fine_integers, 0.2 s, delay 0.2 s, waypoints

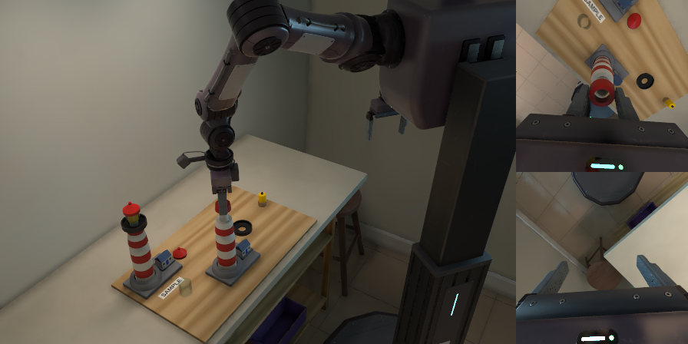R 369 -69 214, 0 0 -100, 0 100 0, 110. L 125 538 249, -1 0 -100, 98 -18 -1, 41. Base. Camera -857 731 1021, 79 -23 -56, -30 -95 -2
36889,-6949,21385,1,-31394,31,11000,12500,53845,24918,-24036,-20112,31,4123,0,0,0

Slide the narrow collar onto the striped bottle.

36914,-6900,21383,0,-31405,14,11000,12492,53864,23027,-23969,-20300,36,3657,-38,17,4
